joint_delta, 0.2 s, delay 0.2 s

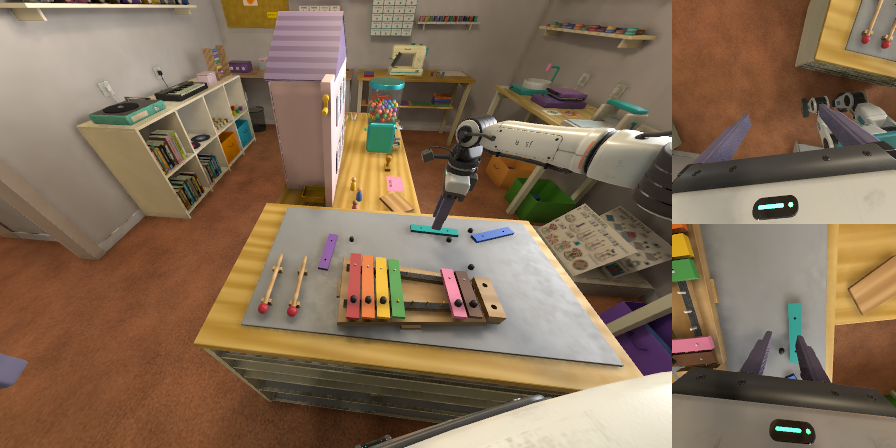R joints 95 52 -108 65 -81 79 -43, 548 -429 83, -1 1 -100, 82 -57 -1, 45. L joints 128 87 -100 127 109 -111 44, 293 372 259, 0 0 -100, 0 -100 0, 128. Torso joints 361. Base. Head -14 44. Camera 150 -20 534, 70 -17 -70, -24 -97 0

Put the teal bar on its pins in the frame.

R453468510408505472332500
